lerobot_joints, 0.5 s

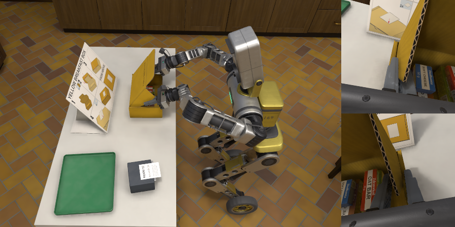R joints 38 63 -28 127 -145 73 50, 517 -295 114, 87 -3 -50, -3 -100 0, 22. L joints 118 -2 -118 101 -134 76 118, 528 -61 112, 91 -2 -41, -3 -100 0, 2. Torso joints 236. Base. Camera 460 991 1287, -4 -64 -77, -100 3 2
{"right_j1.pos": 38.1, "right_j2.pos": 62.9, "right_j3.pos": -27.7, "right_j4.pos": 127.5, "right_j5.pos": -145.2, "right_j6.pos": 73.0, "right_j7.pos": 49.7, "right_grip.pos": 20, "left_j1.pos": 117.9, "left_j2.pos": -2.0, "left_j3.pos": -118.3, "left_j4.pos": 101.5, "left_j5.pos": -134.1, "left_j6.pos": 75.6, "left_j7.pos": 118.0, "left_grip.pos": 2, "t1.pos": 236.3, "forward.pos": 0.0, "left.pos": 0.0, "turn_left.pos": 0.0}

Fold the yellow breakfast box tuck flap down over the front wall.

{"right_j1.pos": 36.0, "right_j2.pos": 67.6, "right_j3.pos": -26.3, "right_j4.pos": 129.5, "right_j5.pos": -141.9, "right_j6.pos": 69.1, "right_j7.pos": 46.5, "right_grip.pos": 28, "left_j1.pos": 117.9, "left_j2.pos": -2.0, "left_j3.pos": -118.3, "left_j4.pos": 101.6, "left_j5.pos": -134.3, "left_j6.pos": 75.7, "left_j7.pos": 118.3, "left_grip.pos": 1, "t1.pos": 236.3, "forward.pos": 0.1, "left.pos": -0.1, "turn_left.pos": 0.0}
